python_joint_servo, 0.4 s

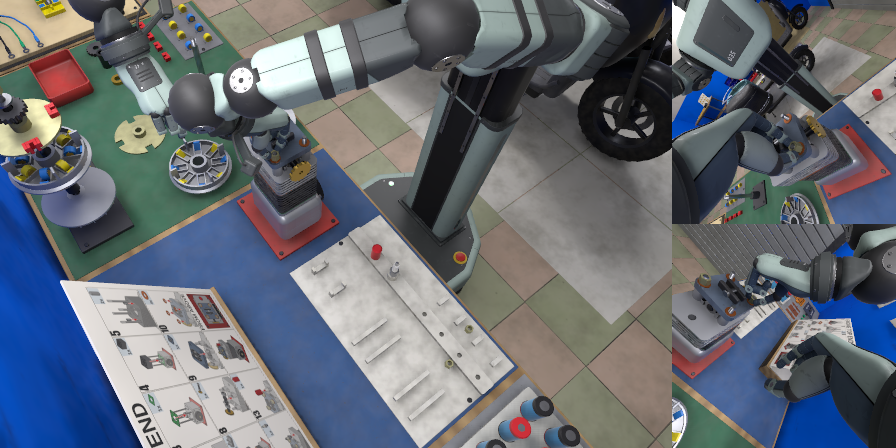R joints 117 11 35 50 -4 -68 -80, 614 -78 295, -1 0 -100, -1 100 0, 11, tips 13 23 104, 13 56 106, 5 37 63, -8 34 56. L joints 116 -6 28 52 -5 -98 -138, 505 26 261, 0 -1 -100, 98 20 0, 1, tips 11 -30 103, 14 -49 105, 5 -38 53, -8 -36 47. Torso joints 825. Base. Camera 723 452 880, -31 -37 -88, -80 59 4
right.servo_j([2.035, 0.190, 0.602, 0.879, -0.071, -1.179, -1.394])
right.gripper.move(0.011)
right.move_thumb(0.013, 0.023, 0.104)
right.move_index(0.013, 0.056, 0.106)
right.move_middle(0.005, 0.037, 0.063)
right.move_ring(-0.008, 0.034, 0.056)
left.servo_j([2.030, -0.112, 0.490, 0.899, -0.096, -1.703, -2.410])
left.gripper.move(0.001)
left.move_thumb(0.011, -0.030, 0.103)
left.move_index(0.014, -0.049, 0.105)
left.move_middle(0.005, -0.038, 0.053)
left.move_ring(-0.008, -0.036, 0.047)
torso.move(0.825)
base.move(0.000, 0.000, 0.000)

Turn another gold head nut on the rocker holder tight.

right.servo_j([2.025, 0.182, 0.605, 0.862, -0.070, -1.186, -1.393])
right.move_ring(-0.008, 0.033, 0.055)
left.servo_j([1.985, -0.250, 0.340, 0.752, -0.344, -1.888, -2.605])
left.gripper.move(0.000)
left.move_thumb(0.014, -0.036, 0.101)
left.move_index(0.015, -0.040, 0.102)
left.move_ring(-0.008, -0.037, 0.047)
